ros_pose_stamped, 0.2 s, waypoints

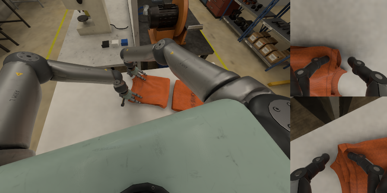R 683 -90 26, 22 -12 -97, -48 -88 0, 36, tips 0 -28 145, 23 103 129, 0 26 147, -23 102 129. L 478 15 26, 13 -7 -99, 48 88 -1, 37, tips 0 28 145, 23 -103 129, 0 -26 146, -23 -102 129. Base. Camera 116 -18 738, 42 -13 -90, -29 -96 0
right_pose: {position: {x: 0.6826, y: -0.0896, z: 0.0264}, orientation: {x: 0.961, y: -0.247, z: 0.123, w: 0.031}}
right_gripper: {position: 0.0365}
right_thumb: {thumb_x: 0.0000, thumb_y: -0.0281, thumb_z: 0.1450}
right_index: {index_x: 0.0230, index_y: 0.1028, index_z: 0.1287}
right_middle: {middle_x: 0.0000, middle_y: 0.0261, middle_z: 0.1465}
right_ring: {ring_x: -0.0230, ring_y: 0.1025, ring_z: 0.1294}
left_pose: {position: {x: 0.4777, y: 0.0145, z: 0.0258}, orientation: {x: 0.247, y: 0.966, z: -0.021, w: 0.070}}
left_gripper: {position: 0.0368}
left_thumb: {thumb_x: 0.0000, thumb_y: 0.0280, thumb_z: 0.1451}
left_index: {index_x: 0.0230, index_y: -0.1027, index_z: 0.1291}
left_middle: {middle_x: 0.0000, middle_y: -0.0265, middle_z: 0.1464}
left_ring: {ring_x: -0.0230, ring_y: -0.1023, ring_z: 0.1291}
base: {forward: 0.0000, left: 0.0000, turn_left: 0.000}

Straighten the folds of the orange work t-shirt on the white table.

right_pose: {position: {x: 0.6820, y: -0.0904, z: 0.0413}, orientation: {x: 0.961, y: -0.248, z: 0.123, w: 0.030}}
right_gripper: {position: 0.0363}
right_thumb: {thumb_x: 0.0000, thumb_y: -0.0286, thumb_z: 0.1448}
right_index: {index_x: 0.0230, index_y: 0.1029, index_z: 0.1286}
right_middle: {middle_x: 0.0000, middle_y: 0.0268, middle_z: 0.1461}
right_ring: {ring_x: -0.0230, ring_y: 0.1024, ring_z: 0.1295}
left_pose: {position: {x: 0.4776, y: 0.0135, z: 0.0411}, orientation: {x: 0.247, y: 0.966, z: -0.020, w: 0.070}}
left_gripper: {position: 0.0361}
left_thumb: {thumb_x: 0.0000, thumb_y: 0.0286, thumb_z: 0.1450}
left_index: {index_x: 0.0230, index_y: -0.1028, index_z: 0.1293}
left_middle: {middle_x: 0.0000, middle_y: -0.0256, middle_z: 0.1465}
left_ring: {ring_x: -0.0230, ring_y: -0.1023, ring_z: 0.1290}
base: {forward: 0.0001, left: 0.0001, turn_left: 0.000}
